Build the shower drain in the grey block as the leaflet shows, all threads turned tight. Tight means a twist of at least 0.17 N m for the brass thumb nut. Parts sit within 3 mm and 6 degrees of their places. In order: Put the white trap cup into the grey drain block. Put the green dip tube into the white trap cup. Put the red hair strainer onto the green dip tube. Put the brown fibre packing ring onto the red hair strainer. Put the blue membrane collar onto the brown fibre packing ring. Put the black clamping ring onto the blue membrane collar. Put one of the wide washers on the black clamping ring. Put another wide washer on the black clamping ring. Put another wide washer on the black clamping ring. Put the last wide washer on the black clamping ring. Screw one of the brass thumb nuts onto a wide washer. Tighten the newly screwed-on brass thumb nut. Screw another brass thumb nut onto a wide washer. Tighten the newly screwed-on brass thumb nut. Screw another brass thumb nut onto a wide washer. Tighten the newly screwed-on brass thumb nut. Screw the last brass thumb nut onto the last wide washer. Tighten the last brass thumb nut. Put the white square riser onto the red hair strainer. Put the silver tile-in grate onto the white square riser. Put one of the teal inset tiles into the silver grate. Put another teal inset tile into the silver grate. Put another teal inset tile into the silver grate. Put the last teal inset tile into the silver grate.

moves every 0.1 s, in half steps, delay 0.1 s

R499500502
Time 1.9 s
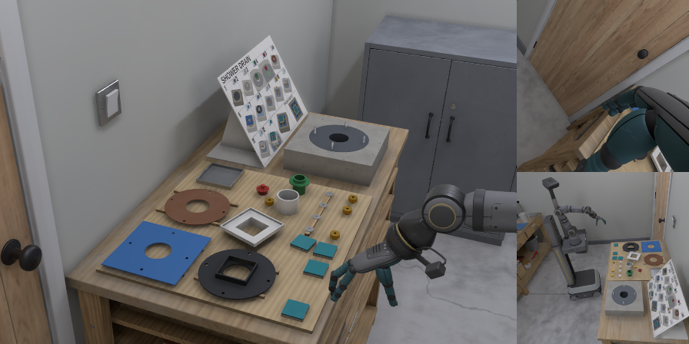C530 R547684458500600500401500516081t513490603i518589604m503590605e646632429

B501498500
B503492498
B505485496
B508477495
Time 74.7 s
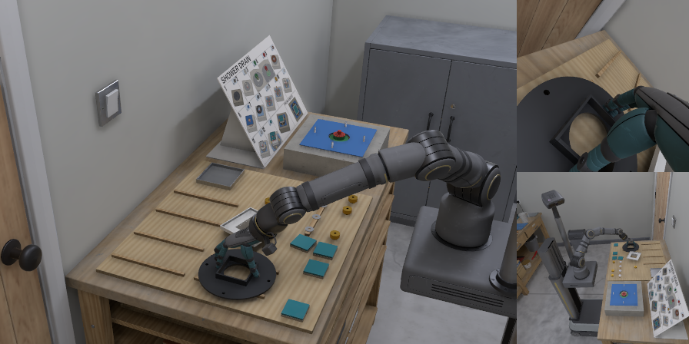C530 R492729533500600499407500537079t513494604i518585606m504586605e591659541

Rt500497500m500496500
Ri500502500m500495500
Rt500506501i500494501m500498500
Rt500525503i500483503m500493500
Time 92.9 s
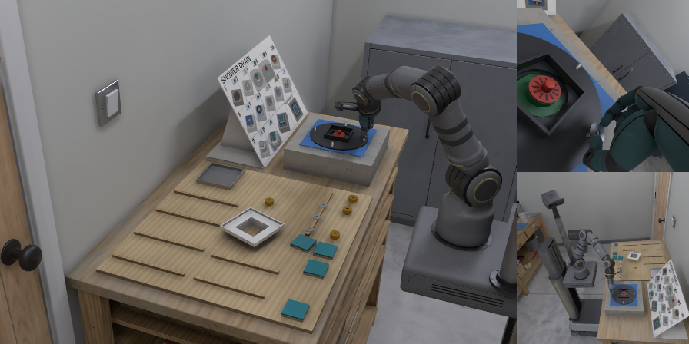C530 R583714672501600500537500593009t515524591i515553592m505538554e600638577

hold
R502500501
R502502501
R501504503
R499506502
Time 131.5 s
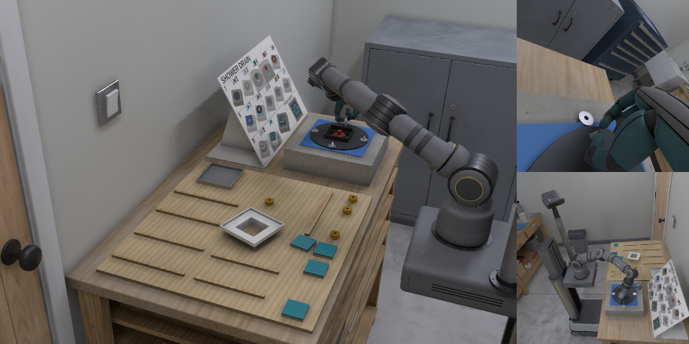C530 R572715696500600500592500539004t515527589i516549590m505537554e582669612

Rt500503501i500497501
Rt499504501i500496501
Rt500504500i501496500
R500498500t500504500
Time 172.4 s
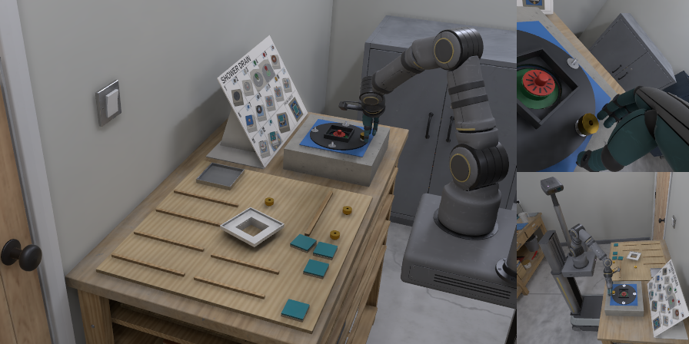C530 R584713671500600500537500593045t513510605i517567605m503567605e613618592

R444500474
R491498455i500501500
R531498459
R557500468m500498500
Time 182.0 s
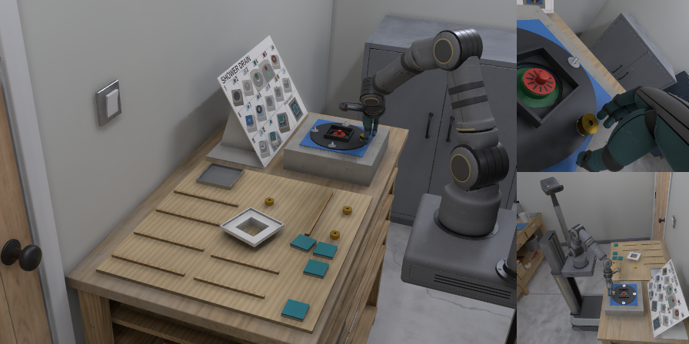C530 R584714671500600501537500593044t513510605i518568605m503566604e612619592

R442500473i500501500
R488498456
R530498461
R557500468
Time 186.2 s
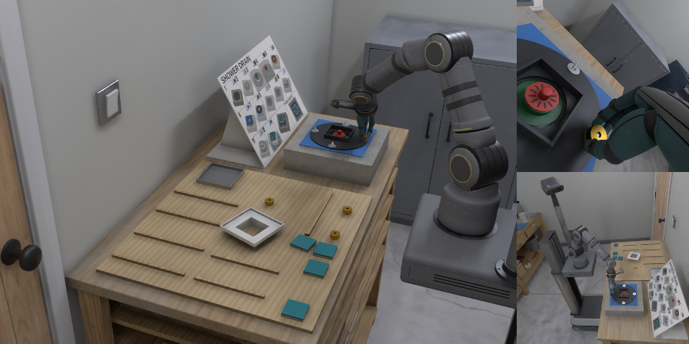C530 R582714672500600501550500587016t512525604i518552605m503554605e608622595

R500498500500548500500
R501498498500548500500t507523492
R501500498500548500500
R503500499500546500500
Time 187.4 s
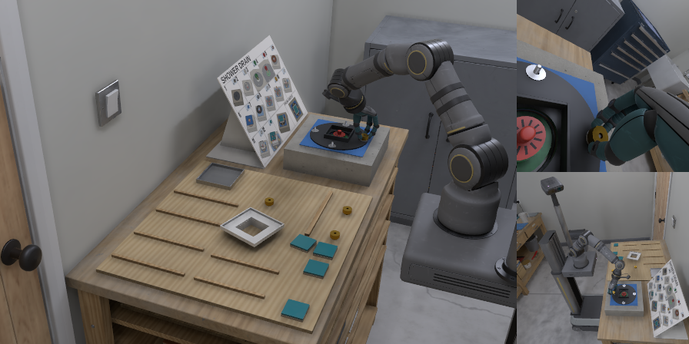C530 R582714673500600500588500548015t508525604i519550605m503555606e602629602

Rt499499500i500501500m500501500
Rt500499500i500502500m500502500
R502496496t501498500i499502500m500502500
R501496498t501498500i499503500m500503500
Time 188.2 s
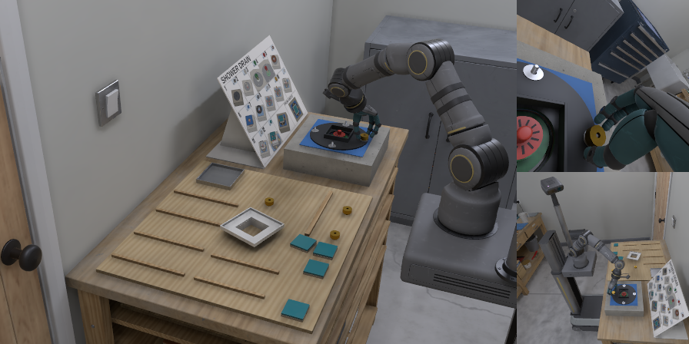C530 R582713672500600500588500547032t510517604i518561605m503562606e602629602

R500496500m501500500
R500490500
R500484500t501500500
R500478500
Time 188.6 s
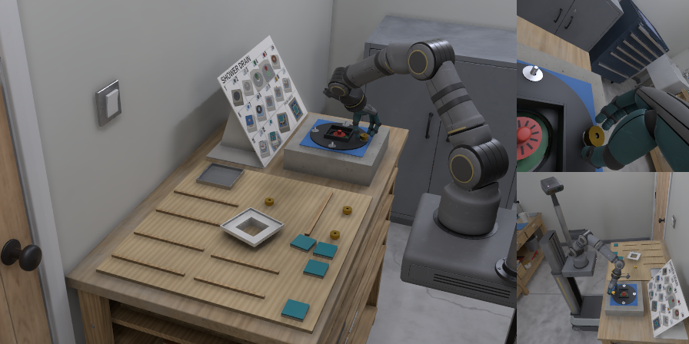C530 R582712672500600500588500547033t512517604i518562605m504562605e602629602

R497474492
R493472480
R485480452500498500500
R478492425500496500500
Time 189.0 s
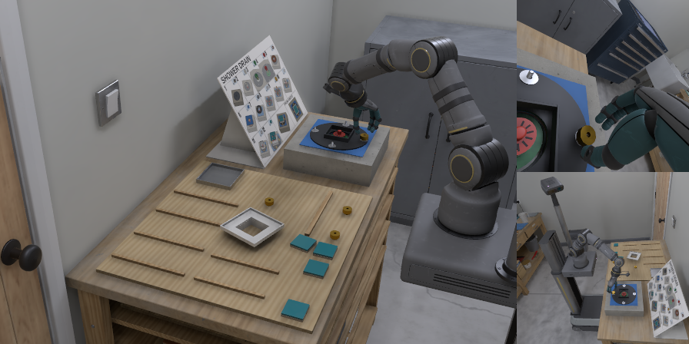C530 R582708670500600500588500547033t512517604i518562605m504562605e603627600

R471506399500494500500
R467516384500492500500
R465520378500490500500e508474451
R464522376500490500500e507478457
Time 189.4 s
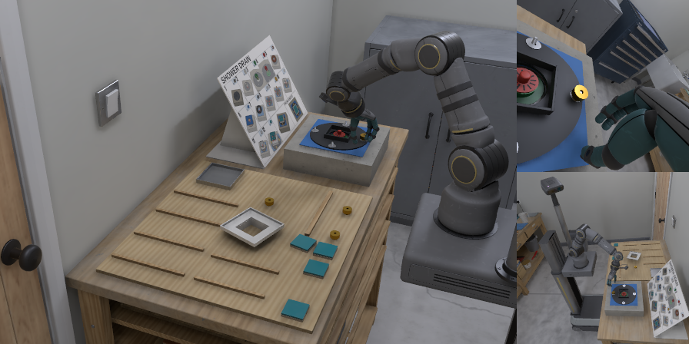C530 R577709653500600501586500551033t512517604i518562605m504562605e603621592

R464522376498490499500
R464524376498490499500
R464524376498490499500
R464524376500490500500
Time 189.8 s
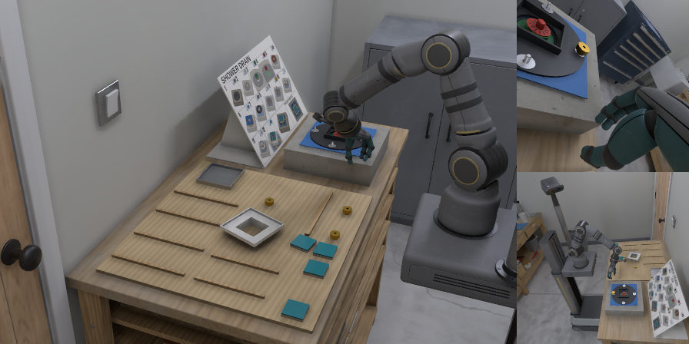C530 R571713631500600501583500556033t512517604i518562605m504562605e604618585

R464524376498490499500
R465528378498490499500
R469536393498492499500
R475542411500494500500
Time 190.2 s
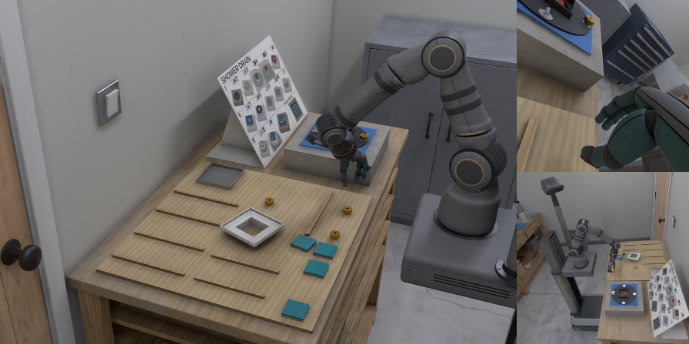C530 R565718610500600501579499561033t512517604i518562605m504562605e602617579

R482544440
R489540469
R496528490497498501500
hold
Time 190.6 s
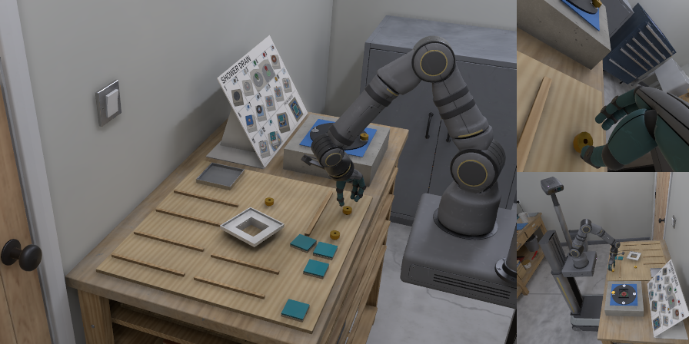C530 R562725600500600501578499563033t512517604i518562605m504562605e596620578

hold
hold
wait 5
R499508502
R499518502500502500500
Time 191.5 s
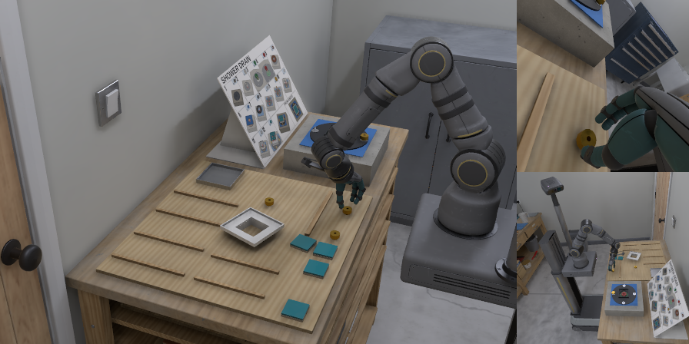C530 R562726599500600500577500563033t512517604i518562605m504562605e595620578

R500526500
R500526500
R500518500
hold
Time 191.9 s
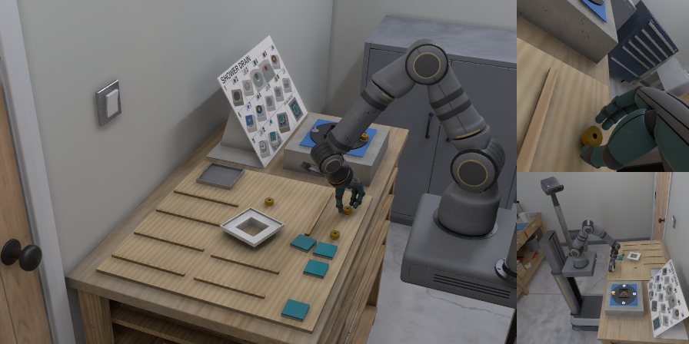C530 R562730599500600500578500563033t512517604i518562605m504562605e593622579

hold
hold
Rt500502500i500498500m500497500
Rt500504500i500496500m500495500
Ri500496500m500495500
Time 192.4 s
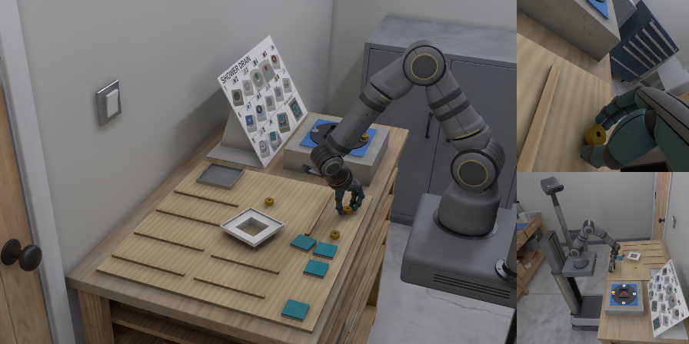C530 R562731599500600500578500563031t512518604i517561605m504561605e592623580

Rt500504500i500496500m500495500
Rt500503500i500496500m500495500
Rt500503500i500496500m500495500
Rt500503500i500496500m500494499
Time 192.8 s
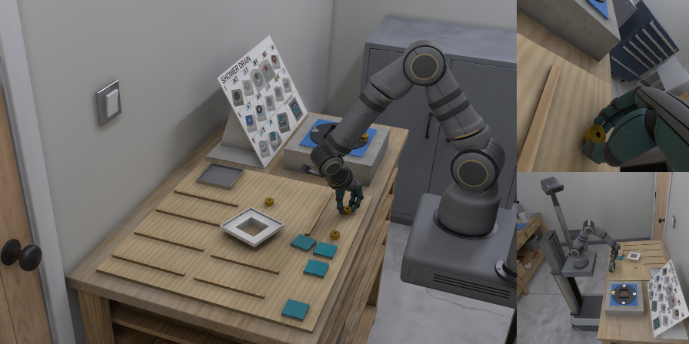C530 R562731599500600500578500563021t513522604i517556605m504555606e592623580

Rt500499500i500496500m500500499
Rt500503499i500499499m500499499
Rt501508498i500497499m500498499
Rt501512497i500496498m500496499
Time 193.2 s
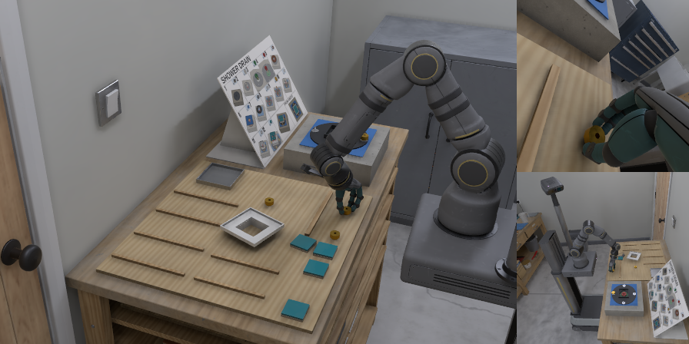C530 R562731599500600500578500563020t512521604i518554605m504554605e592623580

Rt501508498i500496499
hold
hold
R501494503
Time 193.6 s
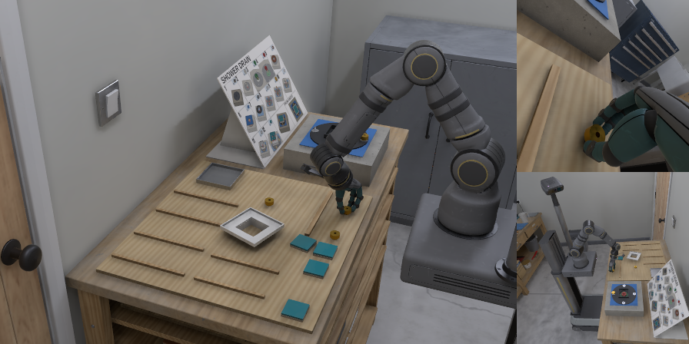C530 R562731599500600500578500563018t513523604i518554605m504553605e592623580

R501488503t500507499
R499480502
R499472502e518490499
R500460504500498500500
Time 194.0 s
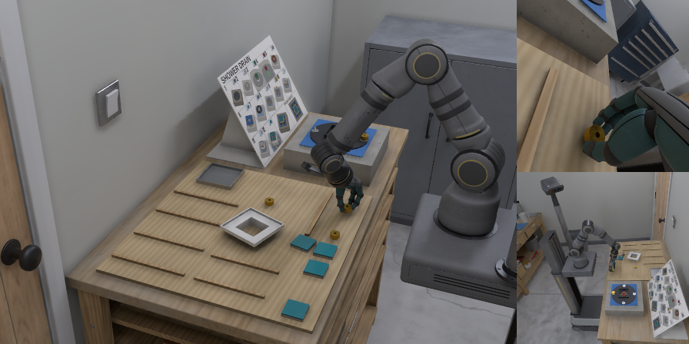C530 R562729600500600500578500563019t513523604i518554605m504553605e593622579

R498448514500496500500
R495442543500492500500
R488444575501488498500
R483452606501484498500
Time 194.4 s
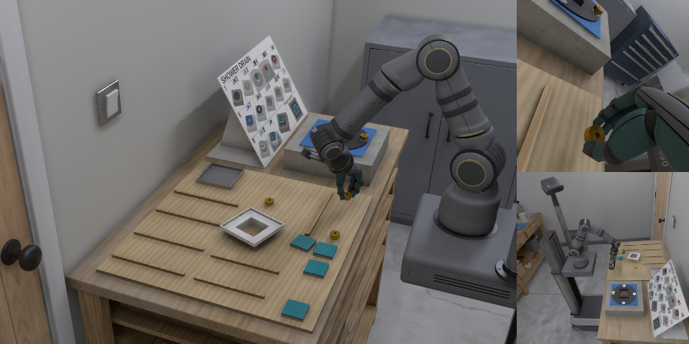C530 R561720604500600500576500565019t513523604i518554605m504553605e598619578

R480462622500482500500
R481470631500480500500t501509498i500494499m500496499
R480474633500478500500t501511497
R479476635502476501500i499493498m500495498
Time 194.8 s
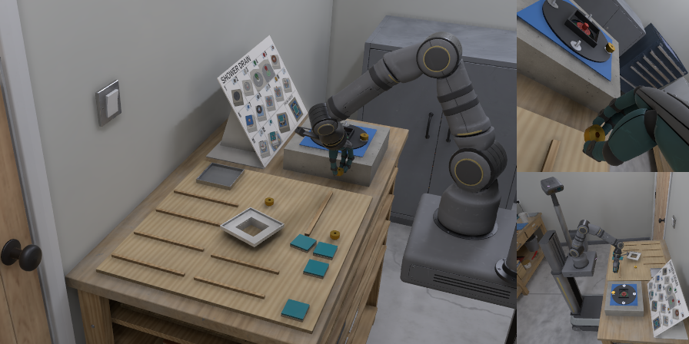C530 R558714624500600500568500573018t513523604i518554605m504553605e600619581

R479476635502474501500t501512497i499492498m500494498
R479476635502474501500e497522549
R479476635502474501500e497528553
R480476633500476500500
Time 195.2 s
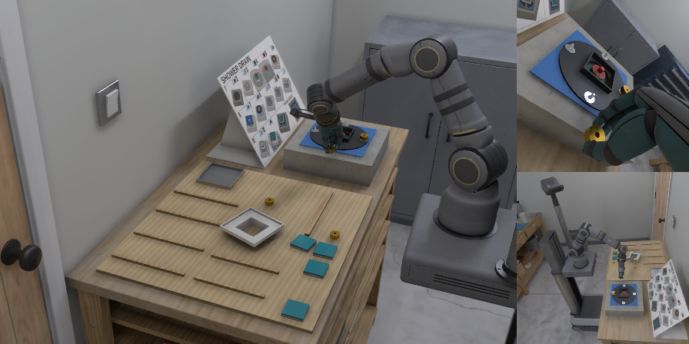C530 R554710644500600500558500581017t513523604i517554605m503552605e599622588

R478476634500476500500
R478478634502476501500
R478482632502478501500
R483494617502482501500
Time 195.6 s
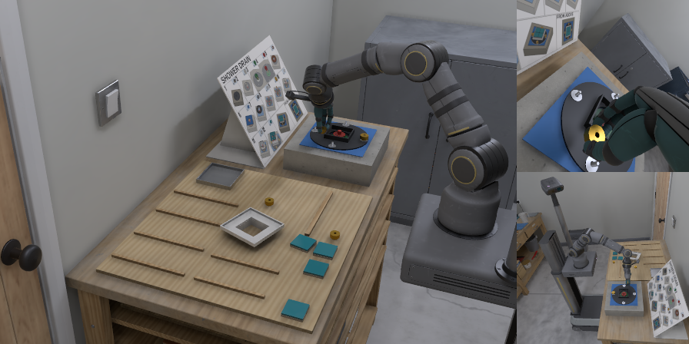C530 R550705670501600500545500589017t513523604i517553605m503552605e598629598

R485508596501488503500
R489524563501492503500
R492530534
R495524511
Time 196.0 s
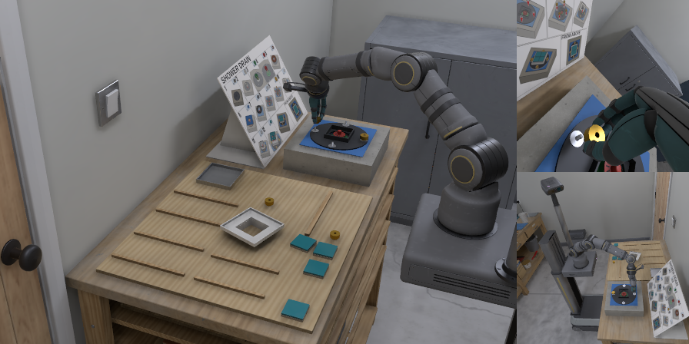C530 R548707686500600500538500592017t513523604i517553605m503552605e595639607

hold
R498504499
hold
R500500500
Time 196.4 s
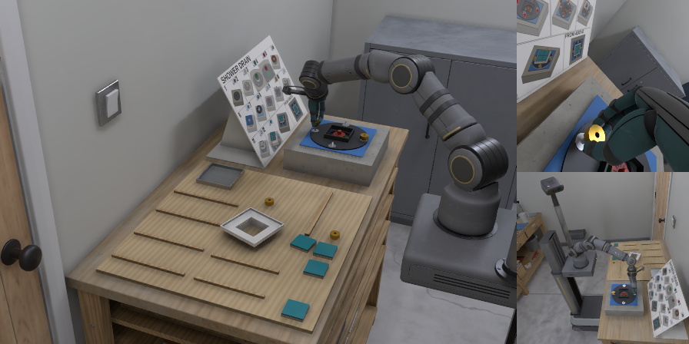C530 R547709686500600500538500593017t513523604i517553605m503552605e594641608

Rt500513497
hold
hold
hold
R498500499
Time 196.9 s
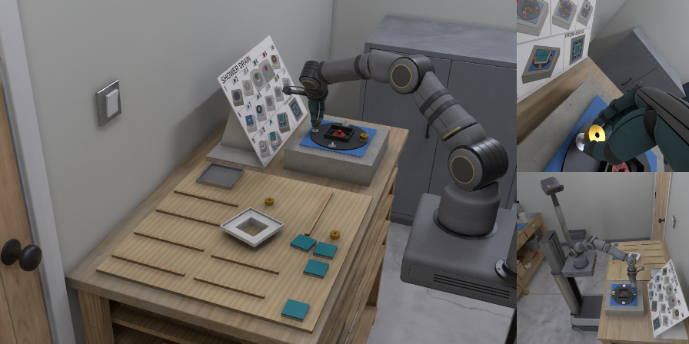C530 R547709686500600500538500593017t512523604i517553605m503552605e594641608

R498504499
R500508500
R500510500
R500512500
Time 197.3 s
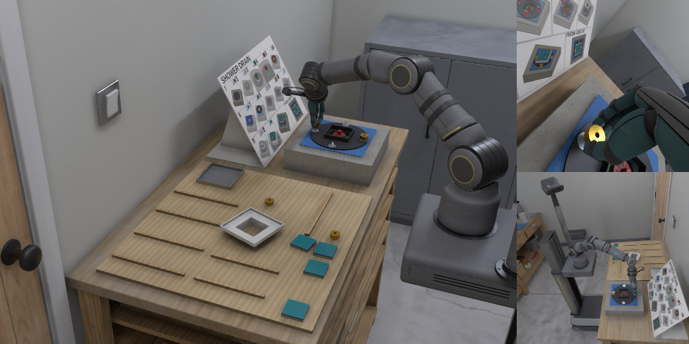C530 R547710686500600500538500593017t512523605i517553605m503552605e594641608

R500512500
hold
R500504500
hold
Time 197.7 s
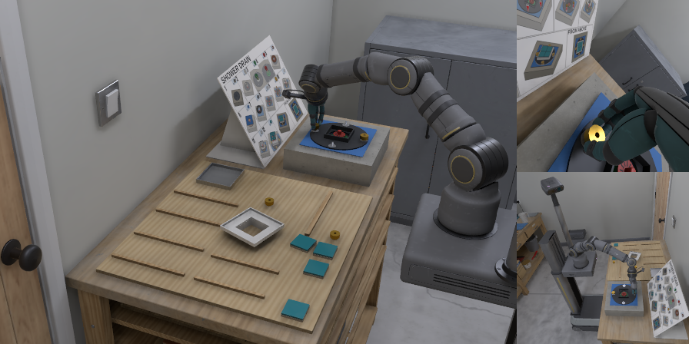C530 R547712686500600500538500593017t512523605i517553605m503552605e593642608

hold
hold
hold
hold
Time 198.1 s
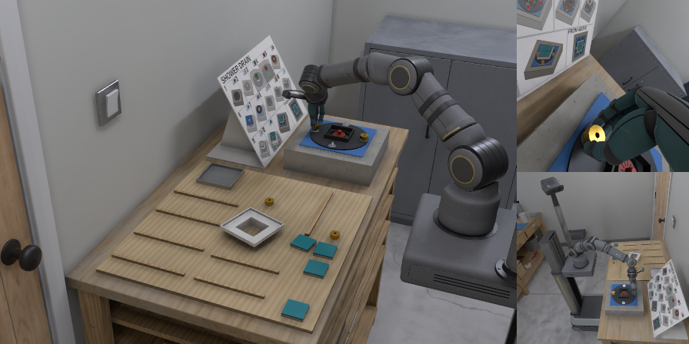C530 R547712686500600500538500593017t512523605i517553605m503552605e593642608

hold
hold
hold
hold
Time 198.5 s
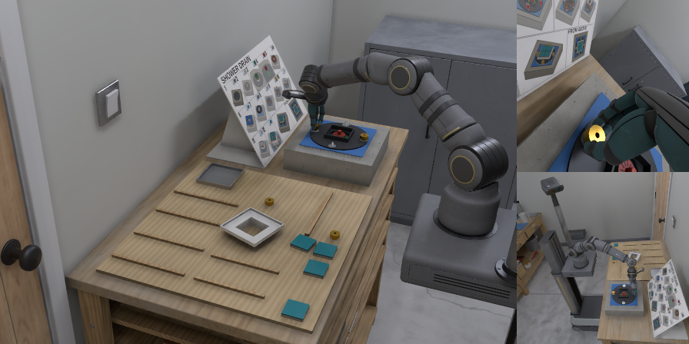C530 R547712686500600500538500593017t512523605i517553605m503552605e593642608

hold
hold
R498500499t500508498i500495498m500497498
R496500500t500501500i500499500m500499500
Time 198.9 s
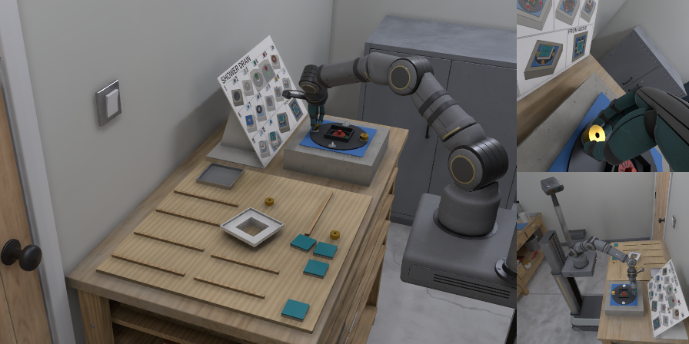C530 R547712686500600500538500593018t512523605i517554605m503552605e593642608

R493500501t500499500i500501500m500501500
R488500503t500498500i500502500m500501500
R478500506500498500500t500498500i500502500m500502500
R469500502t501498500i500503500m500502500
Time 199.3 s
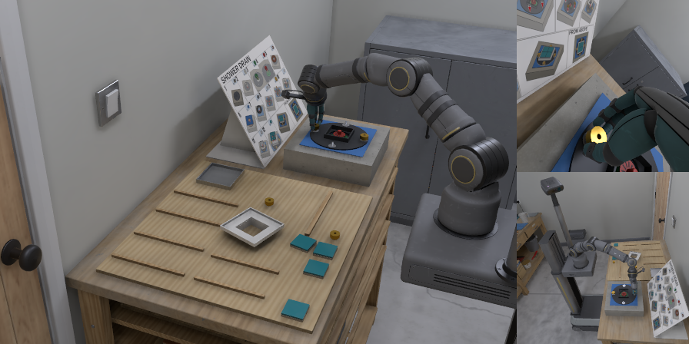C530 R546712687500600500538500593022t511521605i518555605m503555606e593643608

R461500484t501494500i500507500m501508499
R465498465t501489500i500512500m501514499
R492498457m501514498
R526498463t500494500m501511498e524454484
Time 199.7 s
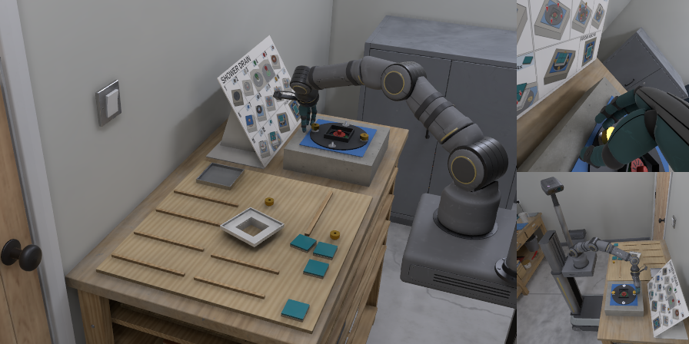C530 R541712685500600500537500593035t512516605i518562606m503564606e590645608

R555500469
R569500475m499497499
R563500501m497491500
R540498528i496490500m498492500
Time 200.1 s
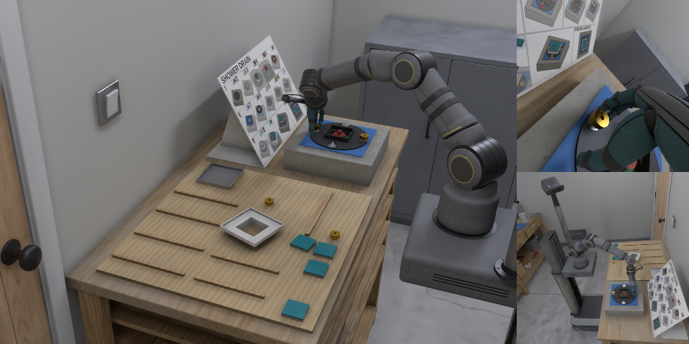C530 R548713680500600501536499593055t512510605i520577605m505576604e594637605

R482498553i498491500m499494501
R434500552i500498500
R425502514m500498501
R445502472i500502500
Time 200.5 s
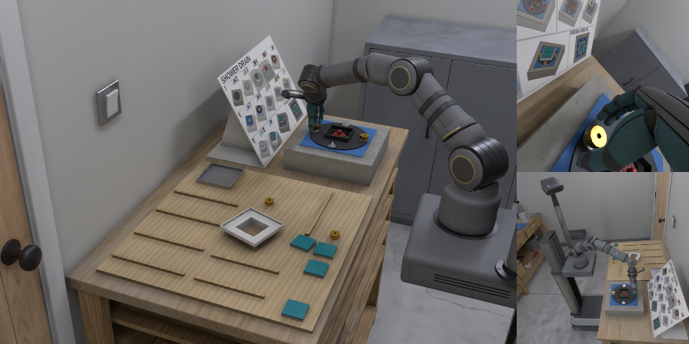C530 R544712687500600500537500593046t512510605i518567605m504569605e593642608

R490498457i500501500
R530498461
R557498468e538440482
R570500473m497494500e542444483
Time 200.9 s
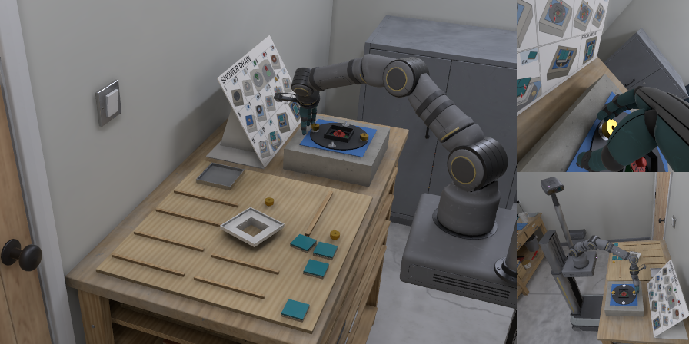C530 R542713681500600501536499593051t512510605i518568605m507577606e591642606

R560500497m497488499e531472498
R536498528i497490500e513504514
R482500553i498492500m500499500e482552532
R434500552i500498500e455584533
